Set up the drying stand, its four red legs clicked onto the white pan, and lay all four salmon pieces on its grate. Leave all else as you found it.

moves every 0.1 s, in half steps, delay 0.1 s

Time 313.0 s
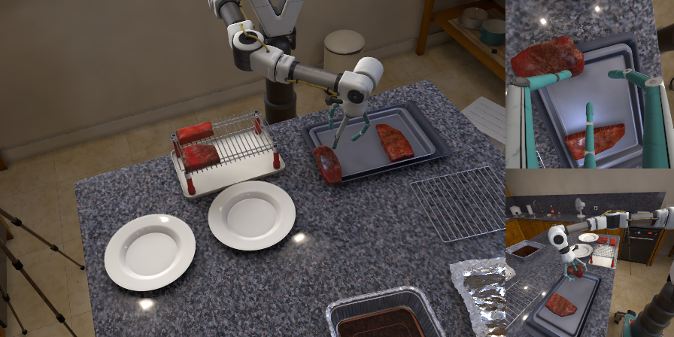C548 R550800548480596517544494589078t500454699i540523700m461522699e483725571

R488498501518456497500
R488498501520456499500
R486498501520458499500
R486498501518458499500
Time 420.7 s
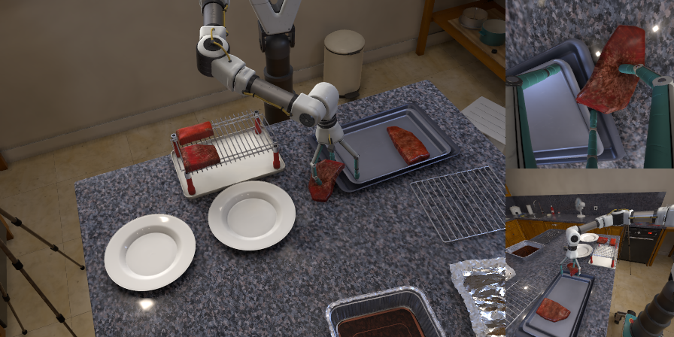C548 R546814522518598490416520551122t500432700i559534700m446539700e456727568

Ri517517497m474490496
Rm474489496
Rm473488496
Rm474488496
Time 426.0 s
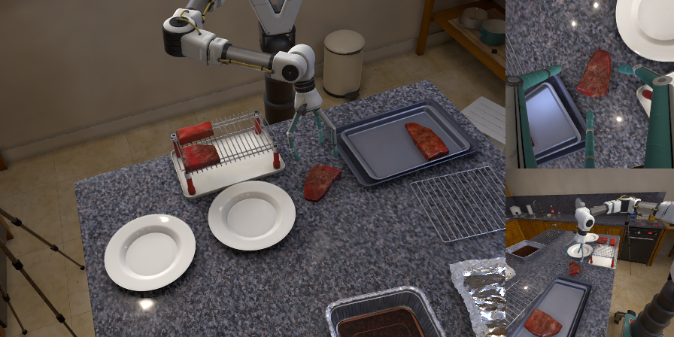C548 R530787521517593467431535563120t500433700i558533700m442534699e434708570

R504518500508496506500t500499500i501501500m499500500
R506540496519492513500
R510562491529488518500
R513572489535486520500
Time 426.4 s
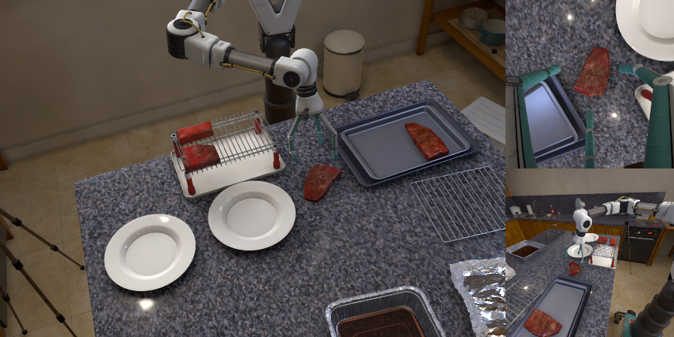C548 R530793521512597477427524563121t500433700i558533700m442533699e439711568

R512574491535486520500
R512574493531486520500
R508574496523490515500
R506574500513494509500
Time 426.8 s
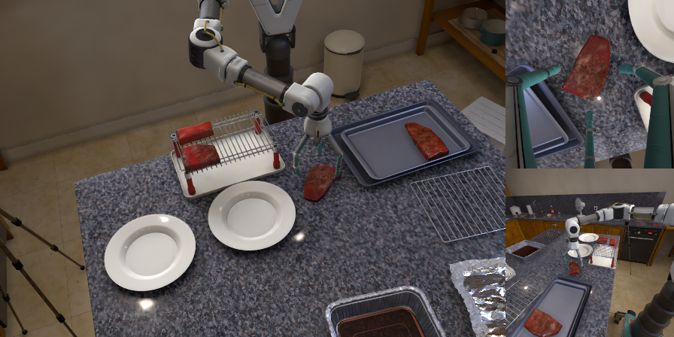C548 R531805521502600496420504560122t500433700i558533700m442533699e451718567

R502564502
R500550502500498502500t500502500i498499500m503499500
R500530502t500508500i493496500m508496500
R500514502t500511500i490495500m511494500
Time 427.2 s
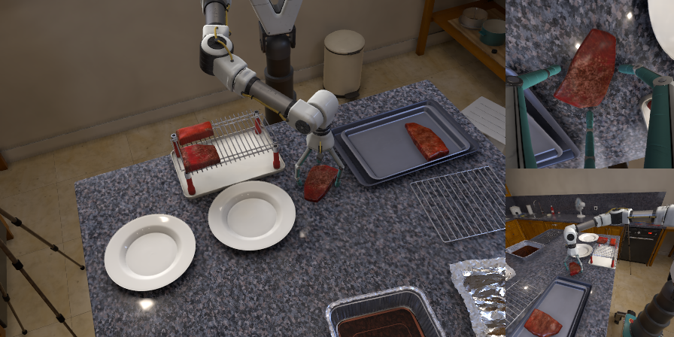C548 R531817521499600500419499559119t500434700i557533700m443533699e458724567

R502504502t500511500i490495500m511494500
Rt500511500i490494500m511494500
Rt500512500i490494500m511494500
Rt500512500i490494500m510494500
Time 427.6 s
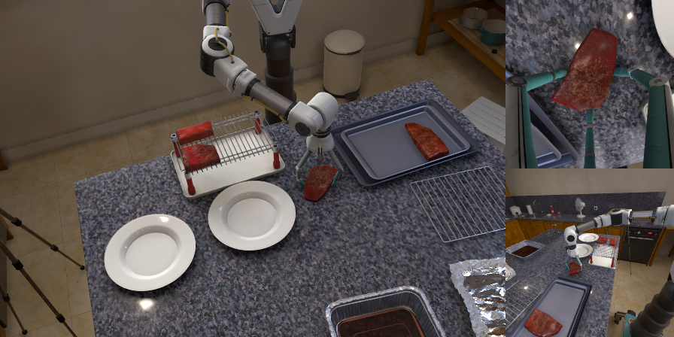C548 R531818521499600500419500559095t500446700i547528700m454527699e458726568

Rt500499500i490494500
Rt500503499i496497499m504496499
Rt500508499i490494499m510493499
Rt500515498i485491498m515491498
Rt500514499
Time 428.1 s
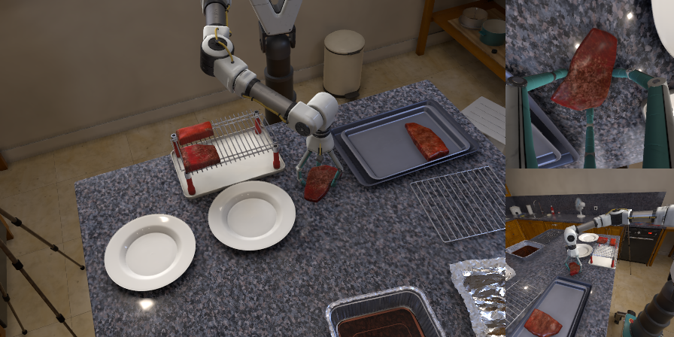C548 R531818521499600500419500559089t500448699i544526700m457525699e458726568

Rt500514499i485491498m515491498
Rt500514499i486491498m514491498
Rt500514499i486491498m513490498
Rt500514499i487491498m513490498
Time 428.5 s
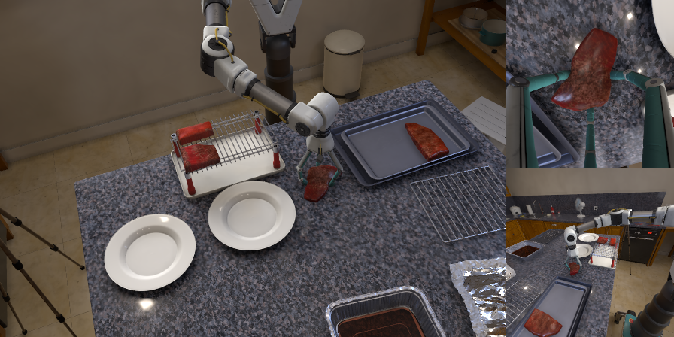C548 R531818521499600500419500559075t500454699i537523699m465523699e458726568

Rt500514498i487491498m512491498
Rt500514498m511491498
Rt500512499i495496500m507493499
Rt500509500i500499501m504493500
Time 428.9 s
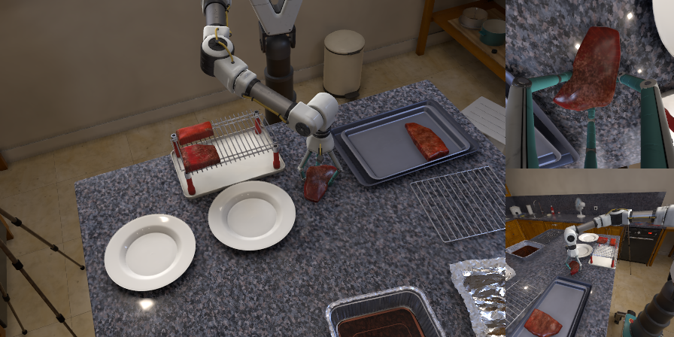C548 R531818521499600500419500559057t500459698i525516697m472521698e458726568

Rt500507500i502500501m502494500
R500496504t500506500i503501501m501495500
R500488504t500506500m500495500
R502476504t500506500i502500501
R502462502t500506499i502500500
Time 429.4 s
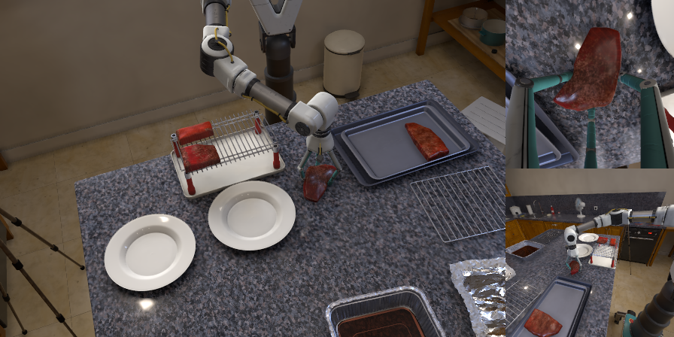C548 R531817521499600500419500559062t500460700i529518699m469522700e458725568

R502452502t500505499m502495499
R502444502m501495500
R502442504
R502446504i500499500
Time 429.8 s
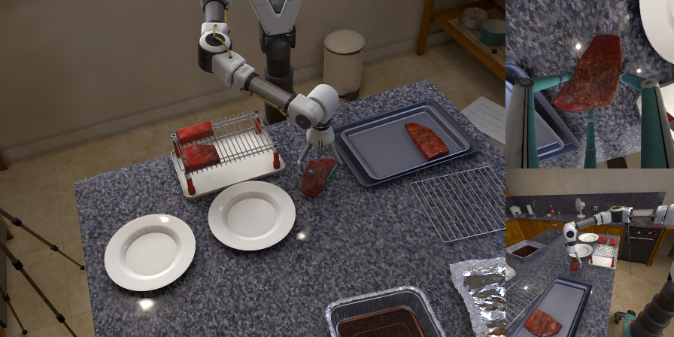C548 R531810521500600500419500559064t500460700i531519699m468522700e457722567

R500456502m503496499
R500472502
hold
hold
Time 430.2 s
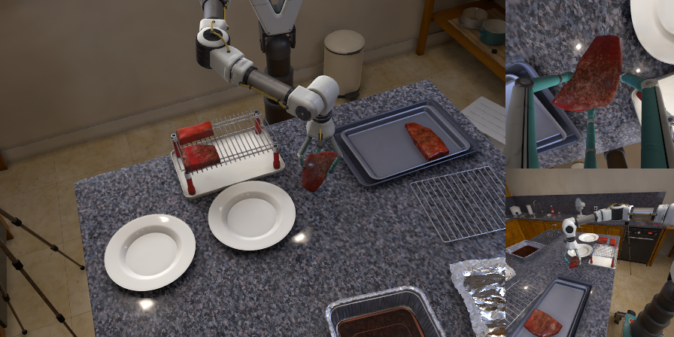C548 R531803521500600500419500559064t500460700i531519699m468522700e456718567

hold
Rt500506499i498498500m505494499
Rt500511498i493495499m510491498
Rt500515497i487492497m516488496
Ri488492497
R502492504t500514498i490493498m512490497
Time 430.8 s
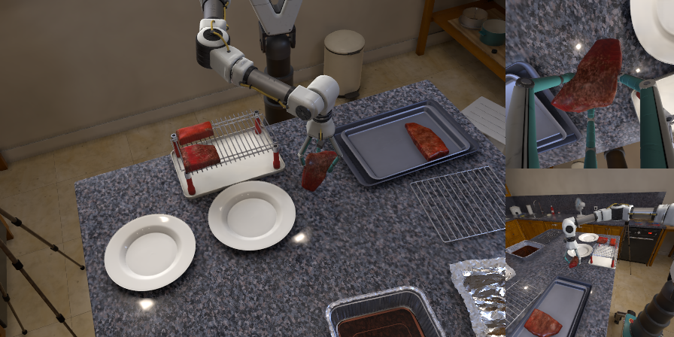C548 R531803521499600500419500559050t500464699i524515697m475518698e456718567

R502472504t500511499i495496500m507492499e498486500
R502448504t500509500i498498501m504494500e496470500
R500428504t500507499i500499500m502495500
R496422506500502500500t500506499i500499500m502496500
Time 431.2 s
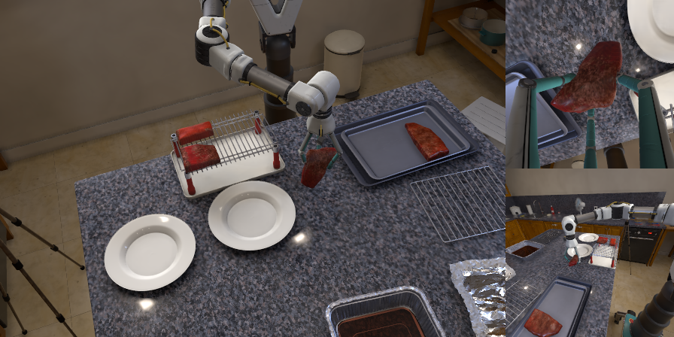C548 R531798521500600500419500559049t500465700i524515698m475517699e456715567

R489424513500504500500i500499500m502496500
R477430521500508500500t500506499i500499501m502496500
R464440530500510500500t500506499m502496499
R454450539500514500500t500505499i500499500
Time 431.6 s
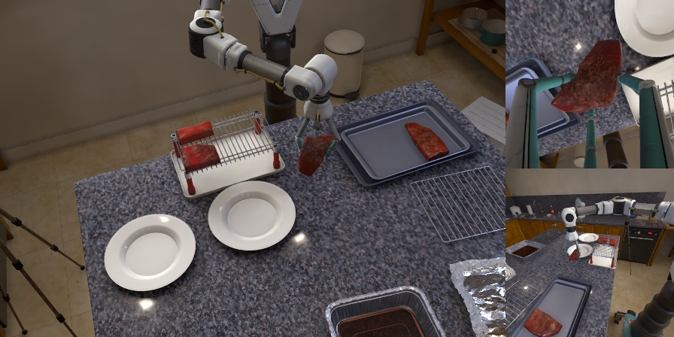C548 R529785523500600500421500561054t500464700i527517699m473519700e452708567

R450460543500516500500m502495499
R450464543500516500500
R456470539502514500500
R466476532502510502500
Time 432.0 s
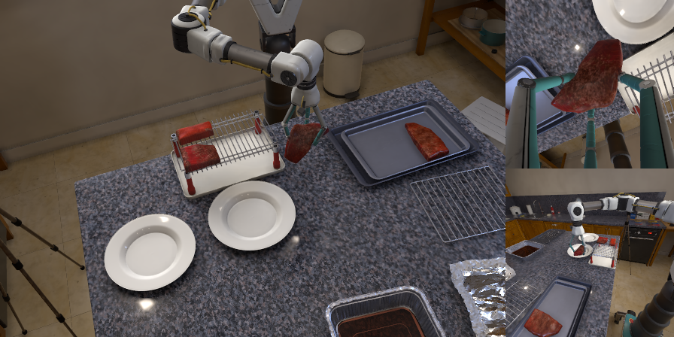C548 R519778530500600499427501569057t500463700i528517699m471520700e438704569

R481484519i499498500
hold
hold
Rm503495500
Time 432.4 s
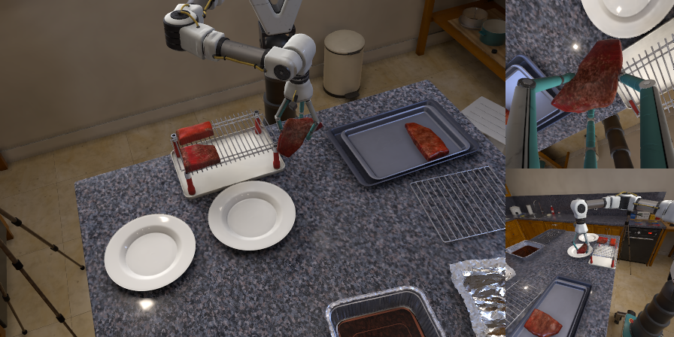C548 R516776533500600500429500570057t500463700i529517699m471520700e436703570

hold
R498496506500502500500
R479494519500508500500
R456492535500514500500
R437492548500518500500
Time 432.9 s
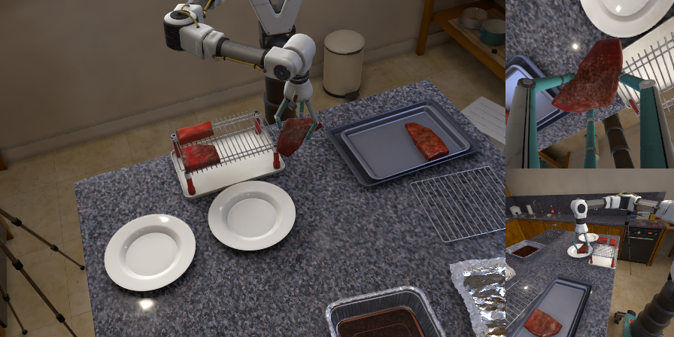C548 R515776533500600500430499572058t500463700i529517699m470520700e435703570

R427492554500520500500
R425494556500522500500
R425494556500522500500
R425496556500522500500e416496541
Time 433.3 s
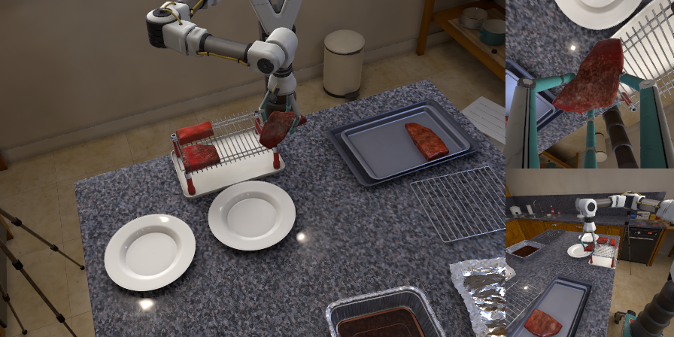C548 R503776542500600500439500579058t500463700i529517699m470520700e421702574

R425496556500522500500
R425498556502520500500
R425500556502520502500
R425500556502522502500
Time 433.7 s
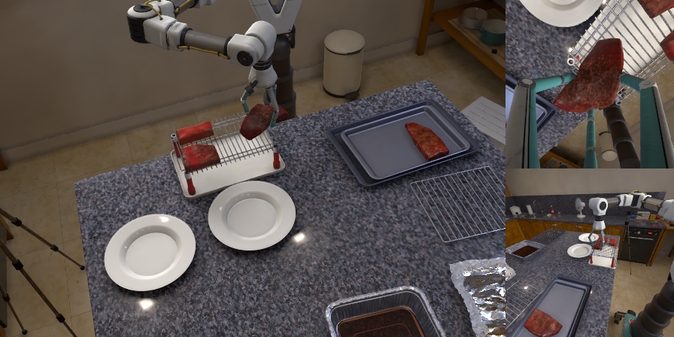C548 R488776552501600500452501587058t500463700i529517699m470520700e403702584

R427502556500522502500
R431502552500520500500
R439502548500518500500
R450500537502514500500
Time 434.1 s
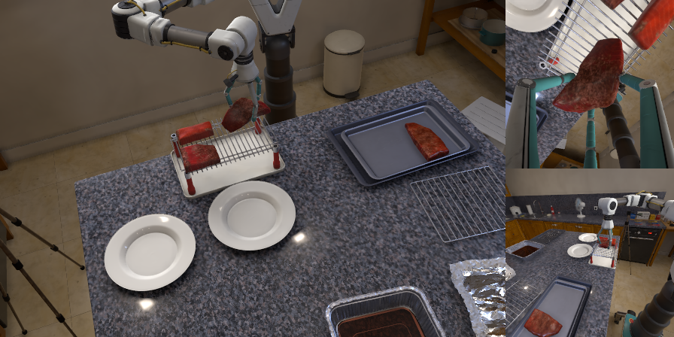C548 R475777561500600499463501593058t500463700i529517699m470520700e390704594

R466500528502510502500
R481498517500506502500
hold
hold
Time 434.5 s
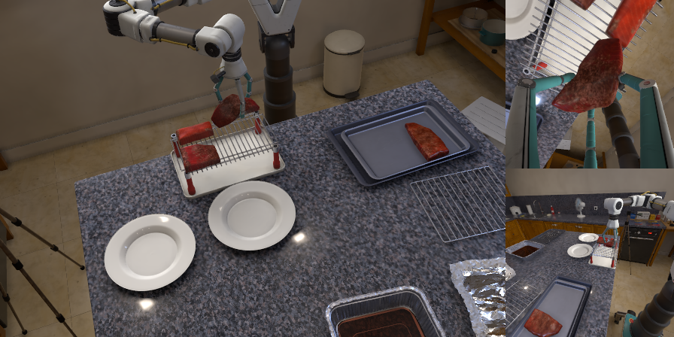C548 R468777566500600500469500595058t500463700i529517699m470520700e386705598

hold
R502512502
R504526502
R504536504
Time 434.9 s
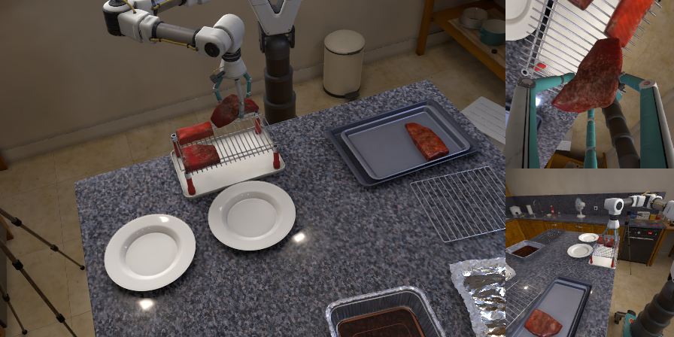C548 R468779566500600500469500595058t500463700i529517699m470520700e386706598

R506534504e496512502
R506534506e498506502
R506532506
R506532504
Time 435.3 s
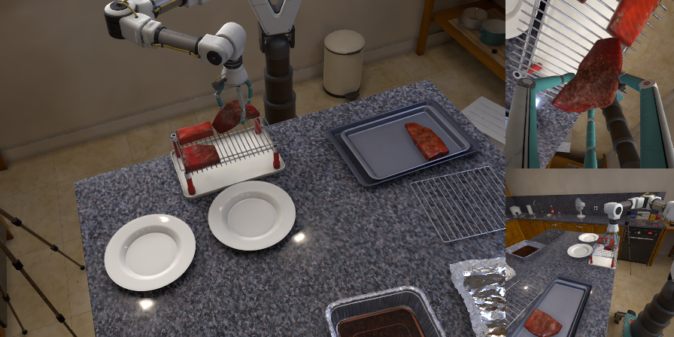C548 R469785566500600500469500595058t500463700i529517699m470520700e387707597

R506528504
R506518504
hold
hold
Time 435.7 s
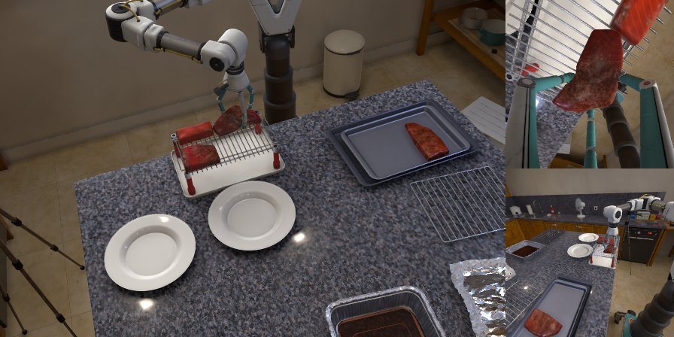C548 R470790566500600500469500595058t500463700i529518699m470520700e387708597

hold
R502498502t500505500i499499500m503495499
Rt500498500i506502501m497499500
Rt500484500i518509501m484506500
Rt500476499i524513500m477510499
Rt500479499i522512499m479509499
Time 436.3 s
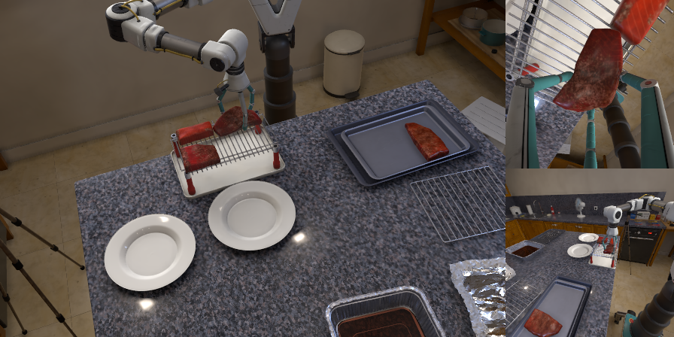C548 R470790566500600500469500595082t500451700i540523701m460525701e387708597

Ri515508498
Rt500497500i506503499m496502499
Ri501500500
Ri498499501m501500500
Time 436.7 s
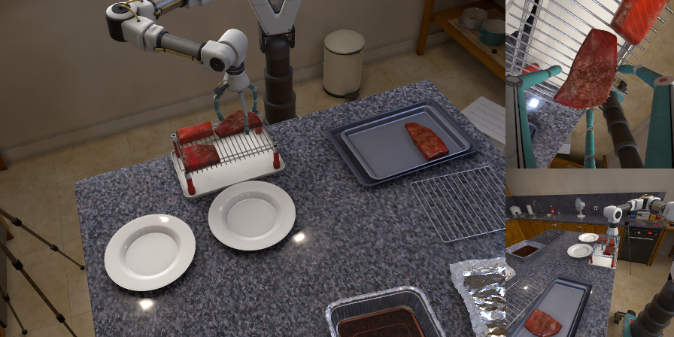C548 R470790566500600500469500595116t500436700i557533700m444532699e387708597

hold
Ri498499500
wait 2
R502462504
R510430501500502500500t500503500i497499500m502498500
R548426495500506498500i496498500m503498500
R590452491500512496500t500507500i490494500m509494500
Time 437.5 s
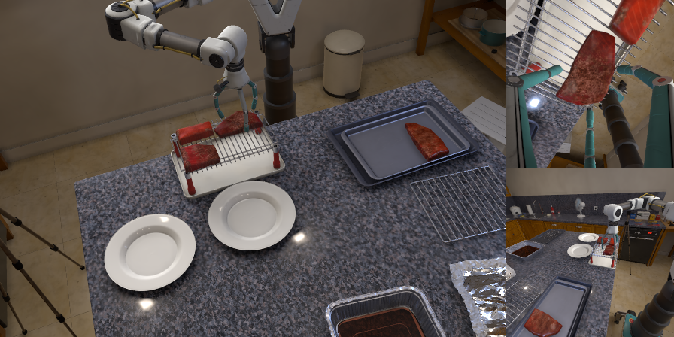C548 R470785566500600500469500595114t500436700i555532699m445532700e387707597

R623478485498516496500t500501500i499499500m501500500
R635492484498516494500t500501500m499500500e594488429
R637498486496518494500t500499500m497502500e600492432
R635502486496518494500e599492440
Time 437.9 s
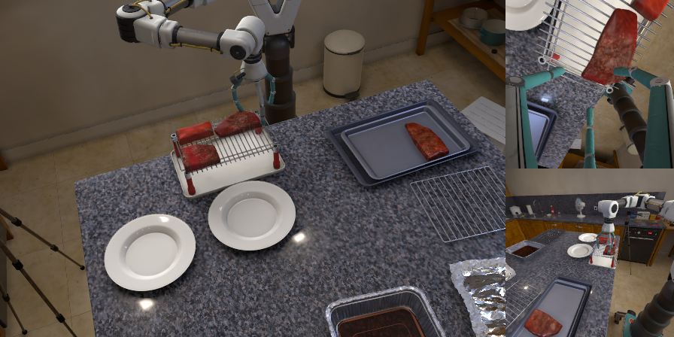C548 R488779563502600499477502597105t500440700i550529699m449530700e401704585

R635506486496518494500
R635512484496518494500
R635514484496518492500
R635518484496516492500
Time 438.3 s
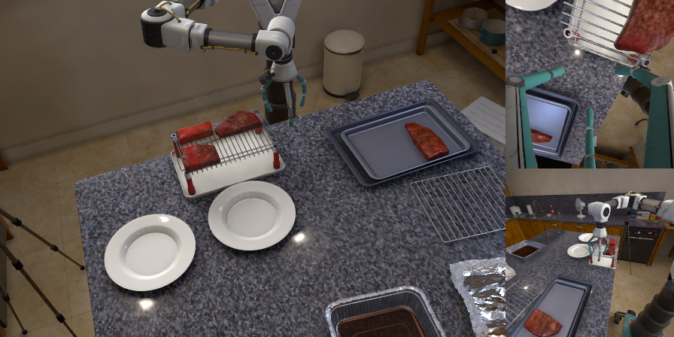C548 R515781560505600496489504599107t500440700i552530699m448530700e426703572

R635520484496516492500
R635522484496518494500
R635520484496518494500e617512483
R635520486496518494500e618510491
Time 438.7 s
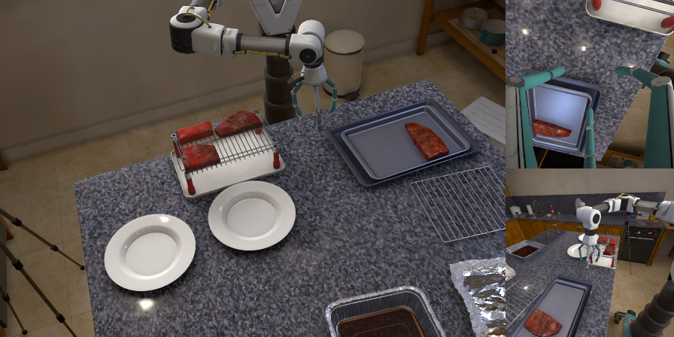C548 R539785556508599494500506600107t500440700i552530699m448530700e448706567

R633520486496516492500
R633520486496516492500
R627518487496516492500
R617518487496516494500
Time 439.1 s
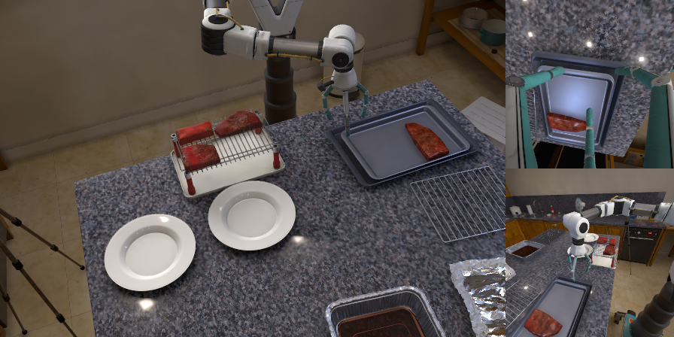C548 R563789553511599491511508599107t500440700i552530699m448530700e470708568

R594514491496512494500
R568510494498508496500
R538504498
R516500499498502498500
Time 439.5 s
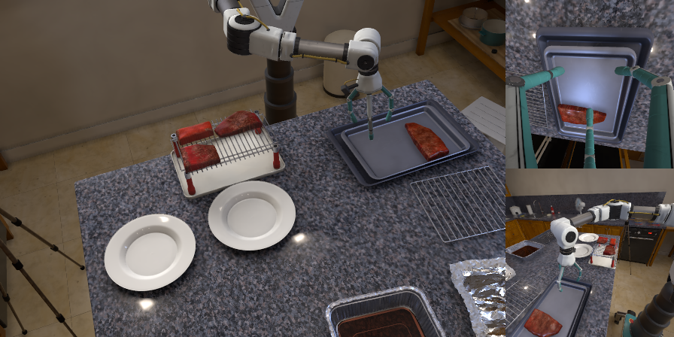C548 R579791551512599489518509598107t500440700i552530699m448530700e482711570

hold
R500498502
hold
hold
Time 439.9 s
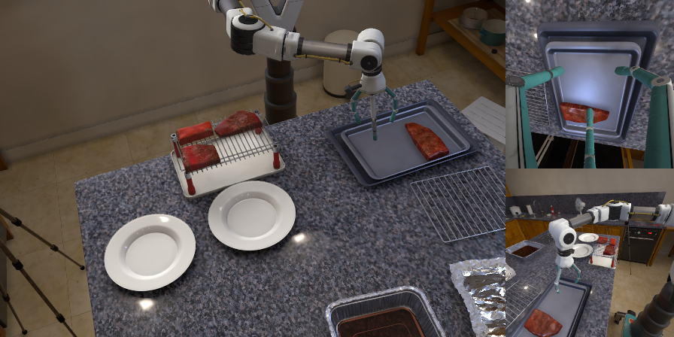C548 R579791550513598488518509598107t500440700i552530699m448530700e482711570

hold
hold
hold
R500500504
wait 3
R506524494508500508500
R509550483515502515500
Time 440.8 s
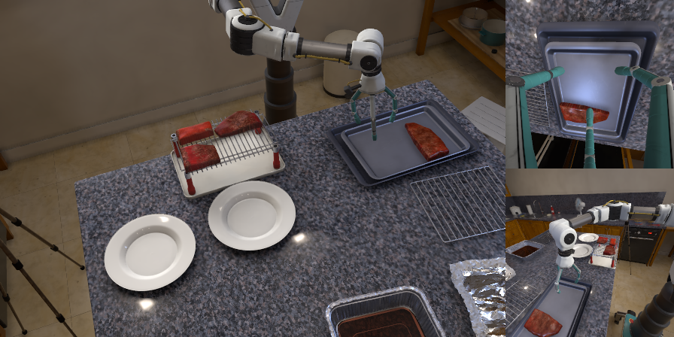C548 R579792550513598488518509598107t500440700i552530699m448530700e482711570

R513570479517502519500
R511574483515500519500
R508570492511500513500
R504564498
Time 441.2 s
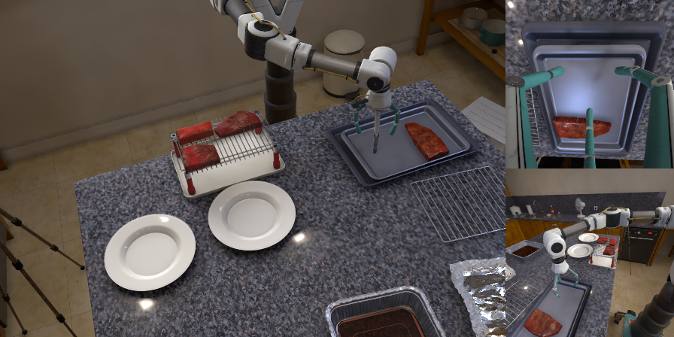C548 R580805547501600500518500598107t500440700i552530699m448530700e495720575

R496556500
R488546501
R476528503498504500500
R466512504
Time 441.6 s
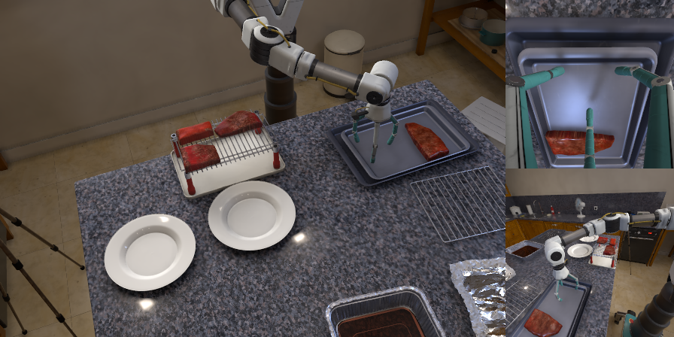C548 R579814547500600500519500598107t500440700i552530699m448530700e496725575

R458502504500506500500
R456500504500506500500
R454500503500508500500
R454500503t500498500
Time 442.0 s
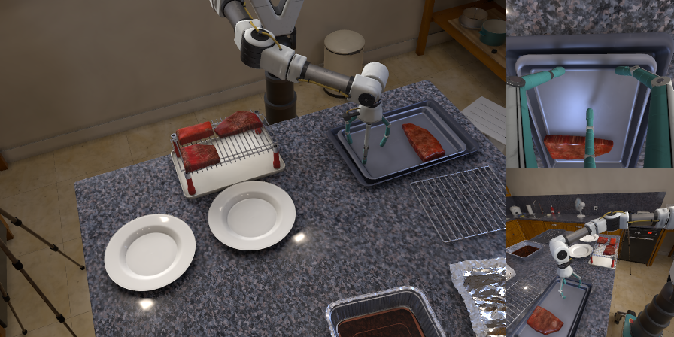C548 R572815548501600499522500598105t500442700i552530699m448530700e487724572

R452500503502508502500
R450500503502508502500
R450500503502508502500t500496500
R452500503500508502500t500496500
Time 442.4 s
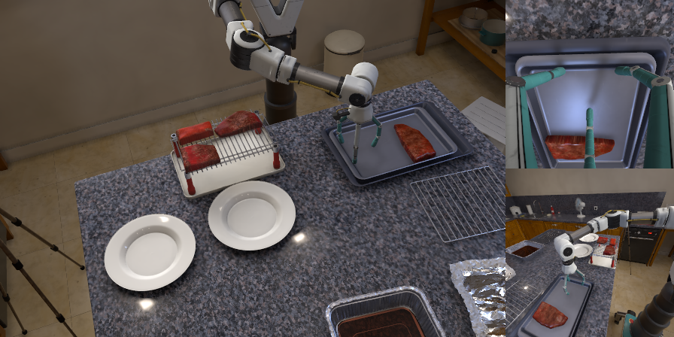C548 R564815548501600500525500597105t500442700i552530699m448530700e479723570

R452500503500508502500
R452500503502508500500t500495500
R452500503502508500500
R452500503502508500500
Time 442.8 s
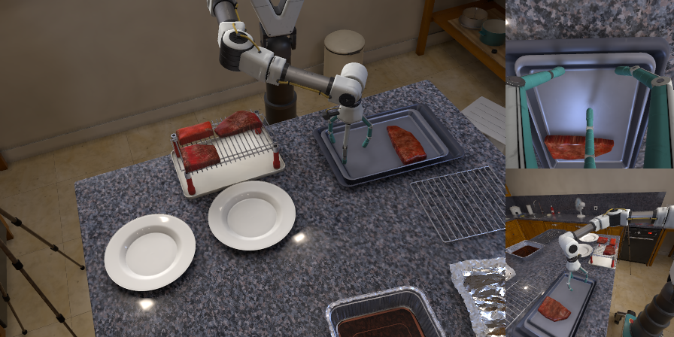C548 R557815549501600500528500596106t500440700i552530699m448530700e473723568

R452500503500508502500
R452502503500508502500
R452500503500508502500
R452500505502508502500
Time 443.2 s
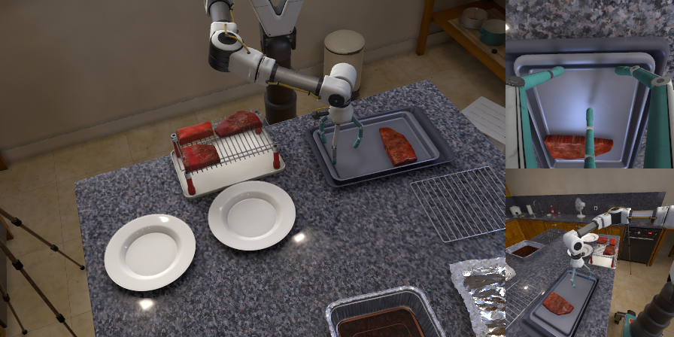C548 R550815549501600499532500595107t500440700i552530699m448530700e465722567

R452500503502508502500
R456500502502508502500
R468500502
hold
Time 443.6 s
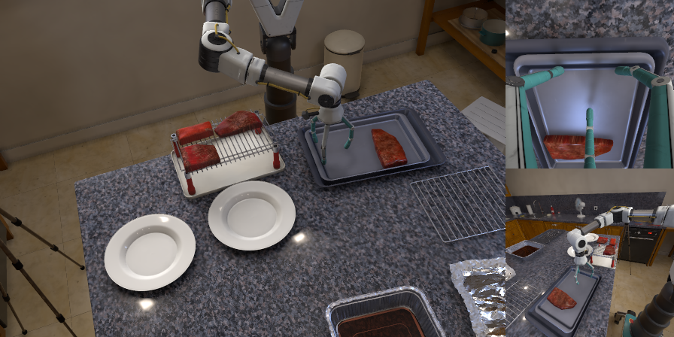C548 R542815549500600500535500594107t500440700i552530699m448530700e457721567

hold
hold
R500500502500502500500
Rt500498500
